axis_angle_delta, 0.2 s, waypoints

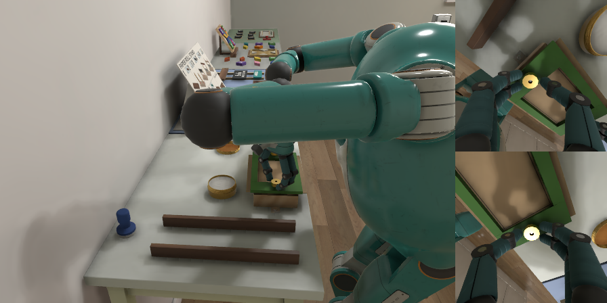R 329 -100 70, 1 -1 -100, 97 -23 1, 27, tips 0 -23 145, 12 22 146, -12 22 146. L 295 65 72, -1 1 -100, 82 -57 -1, 29, tips 0 23 146, 12 -22 147, -12 -22 147. Base. Camera 174 802 563, 28 -83 -48, -95 -31 -3

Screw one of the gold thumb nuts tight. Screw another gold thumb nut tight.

right position: 0.0 0.0 0.0; rotation: 0.00 0.00 1.00 27.5; gripper: 2.8; thumb: 0.0 0.0 0.0; index: 0.0 0.0 0.0; middle: 0.0 0.0 0.0
left position: 0.1 0.1 0.0; rotation: 0.00 0.00 1.00 27.5; gripper: 2.9; thumb: 0.0 0.0 0.0; index: 0.0 0.0 0.0; middle: 0.0 0.0 0.0
base: 0.0 0.0 0.0
